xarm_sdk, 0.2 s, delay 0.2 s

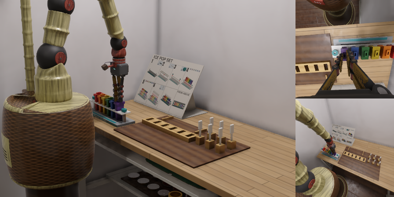R 396 156 132, -1 0 -100, -20 98 0, 11. Base. Camera -406 -1923 767, 40 87 -28, 91 -42 0
arm.set_servo_cartesian([396.0, 155.6, 131.6, 179.8, -0.3, -168.4])
arm.set_gripper_position(71)
base.move(0.0, 0.0, 0.0)

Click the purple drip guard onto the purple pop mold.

arm.set_servo_cartesian([395.8, 153.9, 131.6, 180.2, -0.4, -168.5])
arm.set_gripper_position(40)
